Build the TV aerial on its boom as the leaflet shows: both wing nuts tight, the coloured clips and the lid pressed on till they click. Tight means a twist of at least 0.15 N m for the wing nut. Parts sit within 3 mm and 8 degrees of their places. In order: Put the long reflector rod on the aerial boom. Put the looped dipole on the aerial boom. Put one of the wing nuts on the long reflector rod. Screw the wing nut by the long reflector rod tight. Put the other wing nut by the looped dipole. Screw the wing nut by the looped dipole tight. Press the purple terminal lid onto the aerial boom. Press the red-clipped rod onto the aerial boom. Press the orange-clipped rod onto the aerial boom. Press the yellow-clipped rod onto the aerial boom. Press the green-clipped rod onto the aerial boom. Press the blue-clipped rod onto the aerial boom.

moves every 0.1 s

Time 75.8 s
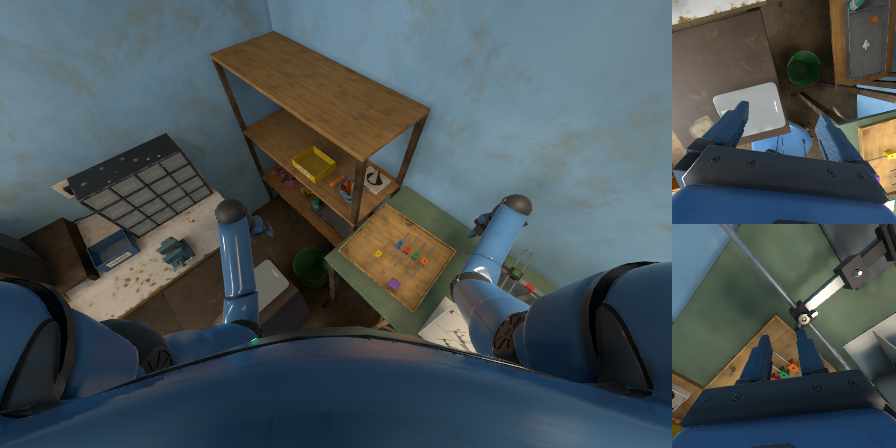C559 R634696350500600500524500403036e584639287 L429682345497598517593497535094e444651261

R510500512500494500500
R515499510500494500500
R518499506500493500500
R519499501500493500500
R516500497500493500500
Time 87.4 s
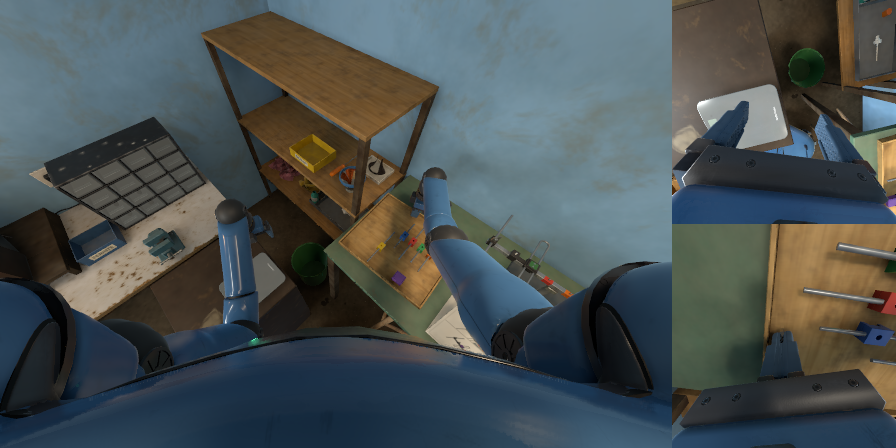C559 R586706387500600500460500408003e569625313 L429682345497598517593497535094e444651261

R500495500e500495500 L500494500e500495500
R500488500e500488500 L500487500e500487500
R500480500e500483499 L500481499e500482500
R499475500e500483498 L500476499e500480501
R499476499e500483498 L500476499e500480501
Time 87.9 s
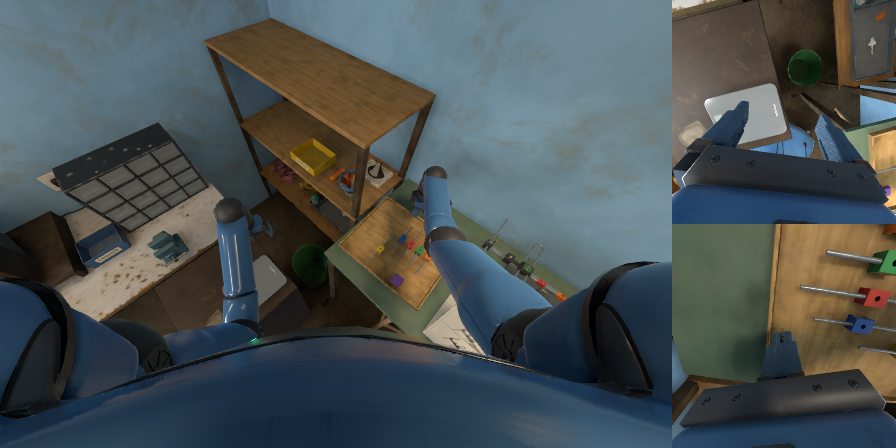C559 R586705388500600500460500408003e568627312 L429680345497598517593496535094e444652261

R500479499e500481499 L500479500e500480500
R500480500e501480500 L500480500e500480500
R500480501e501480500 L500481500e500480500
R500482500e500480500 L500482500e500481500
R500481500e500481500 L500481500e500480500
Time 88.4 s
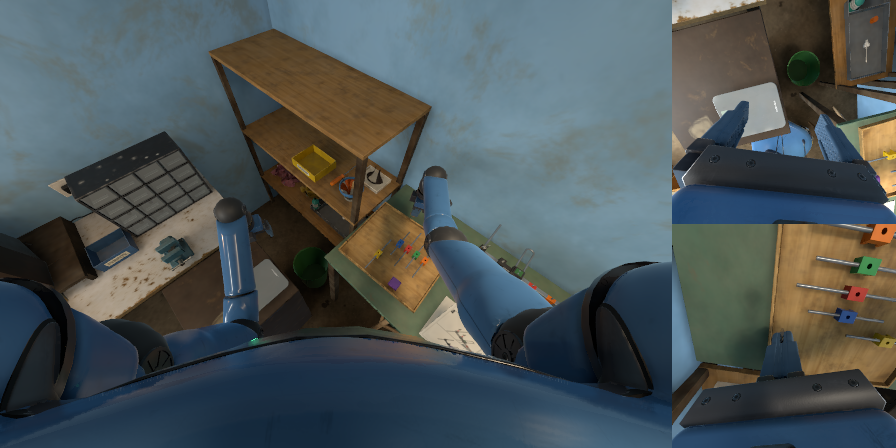C559 R586705387500600500460500408003e568627312 L429681345497598517593497535094e444652261

R500480500e500481500 L500480500e500480500
R500481500e501480500 L500482500e500480499
R500486500e501478502 L500486499e500481497
R500494499e501486501 L500493499e500488497
hold
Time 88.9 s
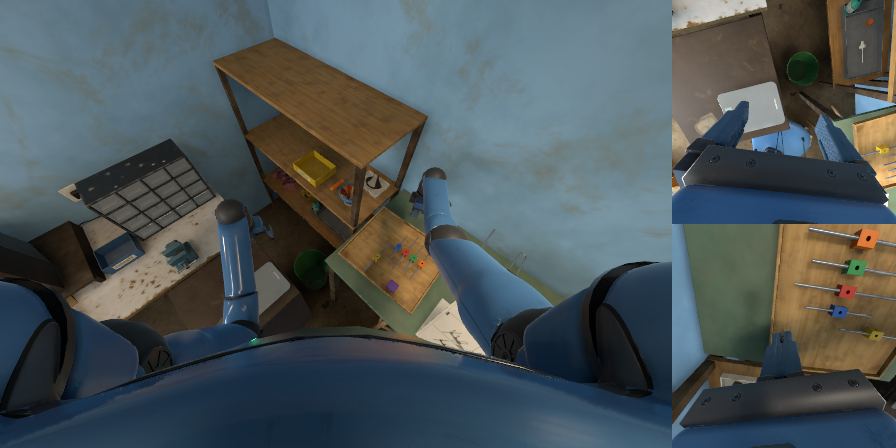C559 R586707387500600500460500408003e569625313 L429682345497598517593497535094e444652261

R500500500
hold
hold
R510495491500495500500
R521491482500490500500
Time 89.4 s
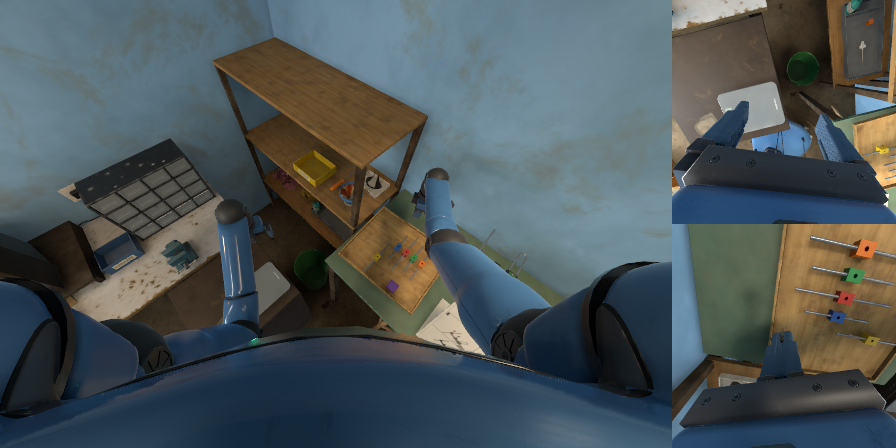C559 R589705385500600500465500406003e569627310 L429682345497598517593496535094e444651260

R529489474500486501500
R535487470500483500500
R538487468500482500500
R538488468500481500500 L500500500
R537489468499481500500
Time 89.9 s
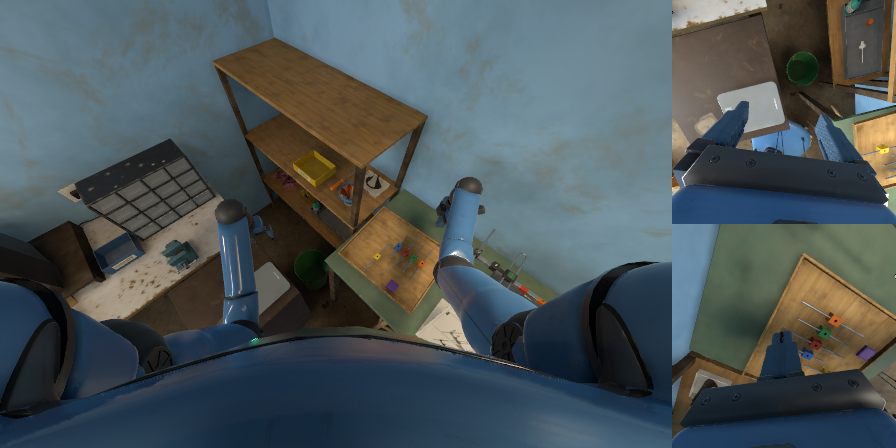C559 R608699369500600501498501400003e575637297 L429682345497598517593496535094e444651261

R537489468499481499500
R538489469499482499500
R537491468499482500500
R537492468500481500500
R537493468500481500500
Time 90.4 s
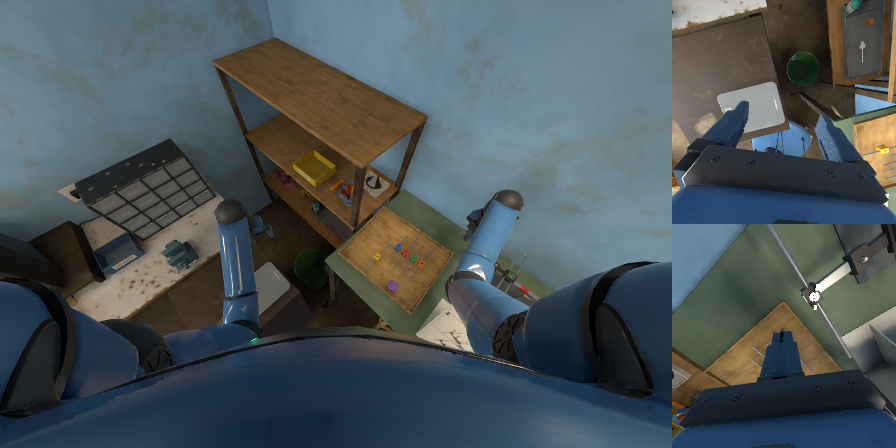C559 R629693351500600501534501406003e581640287 L429682345497598517593496535094e444651261

R537494468499482500500
R537496469499482499500
R536497471500482499500
R534498472500483500500
R528500475500486500500
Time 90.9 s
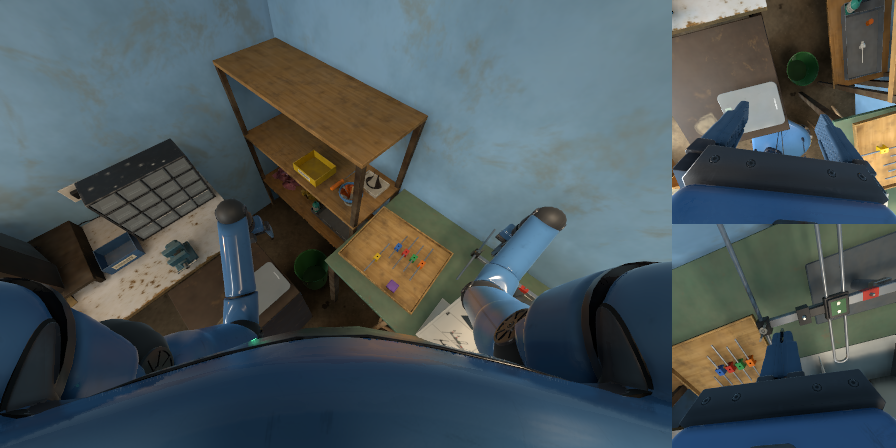C559 R649692334500600500563500422003e589639282 L429682345497598517593496535094e444651261

R522503480500489499500
R515506488499493499500
R508507494499496500500
R502504498
R500501499
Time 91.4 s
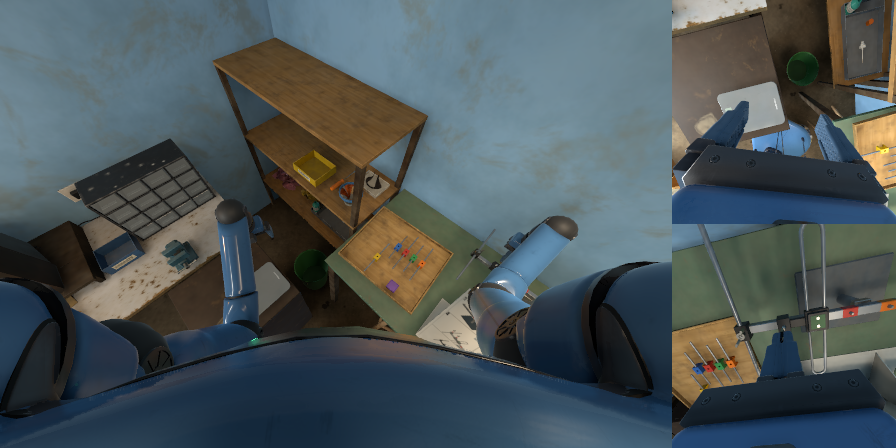C559 R655695329500600500571500429003e593638280 L429682345497598517593497535094e444651261

hold
hold
hold
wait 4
R500507500501500500500
R500514500
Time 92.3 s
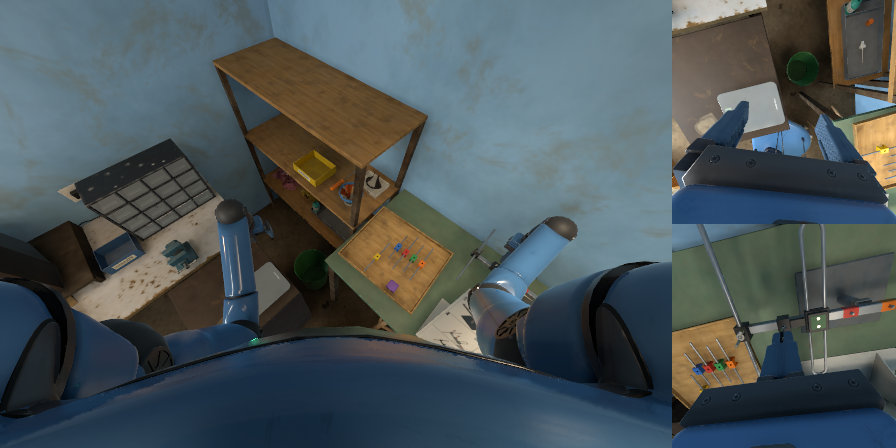C559 R655696329500600500570500429003e592638280 L429682345497598517593497535094e444651261

R500513500
R500509500
R500507500
R500507500
hold
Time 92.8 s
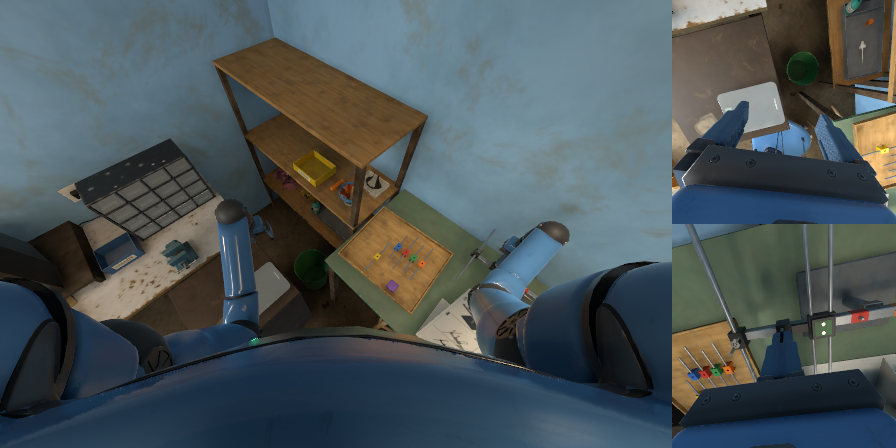C559 R655702330500600500570500429003e593638280 L429682345497598517593496535094e444651261

hold
R500501500500523500500
R500501500500546500500
R500501500500553500500
R500501500500554500500
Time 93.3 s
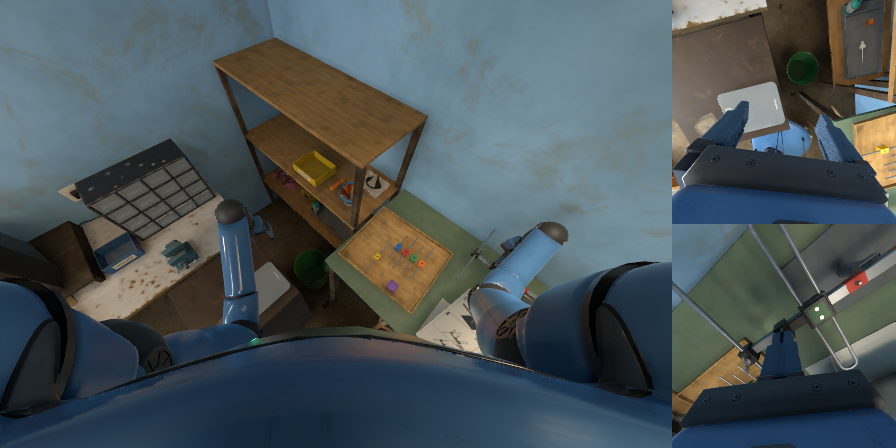C559 R655702330500600500523500403003e593638280 L429682345497598517593496535094e444651261

R500501500501554500500
R500501500501553500500
R500501500500554501500
R500501500500550501533
R500501500501531500500
